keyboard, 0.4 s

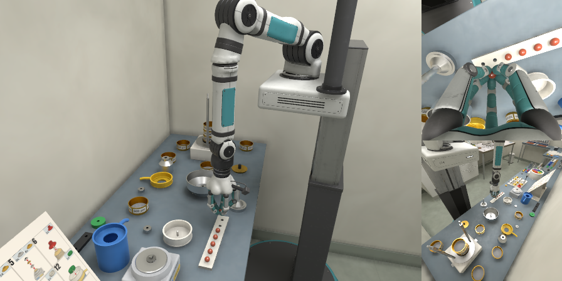R 44 671 886, 0 100 0, -100 0 -1, 13, tips 0 -15 146, 15 -5 147, 9 12 147, -8 11 147, -13 -4 147. Base. Camera 749, 0 41 91, 100 -1 0

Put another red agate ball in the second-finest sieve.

> d10 r63 w63 e2 x13 index -1 0 -1 middle 0 -1 0 ring 1 -1 -1
